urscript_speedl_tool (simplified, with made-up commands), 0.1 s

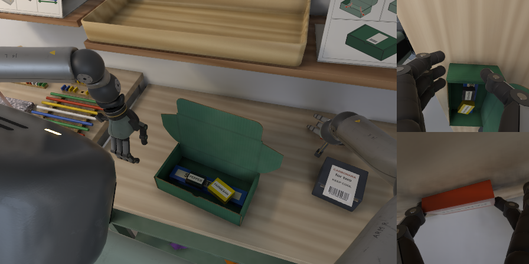R 452 740 623, 42 71 56, -74 -8 66, 94, tips 0 -60 145, 23 88 140, 0 52 147, -23 89 140. L -226 630 500, 13 99 -6, 47 -1 88, 51, tips 0 35 145, 23 -34 146, 0 -33 147, -23 -33 146. Base. Camera 763, -4 75 66, 100 6 0

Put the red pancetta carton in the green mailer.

right: speedl(in_tool([-0.031, 0.013, -0.053, 0.00, 0.02, 0.00]), a=5)
right: rq_move(94)
right: set_thumb([0.000, 0.000, 0.000])
right: set_index([0.000, -0.037, 0.022])
right: set_middle([0.000, 0.000, 0.000])
right: set_ring([0.000, 0.000, 0.000])
left: speedl(in_tool([0.000, 0.000, 0.000, 0.00, 0.00, 0.00]), a=5)
left: rq_move(153)
left: set_thumb([0.000, 0.000, 0.000])
left: set_index([0.000, 0.000, 0.000])
left: set_middle([0.000, 0.000, 0.000])
left: set_ring([0.000, 0.000, 0.000])
set_base([0.000, 0.000, 0.00])
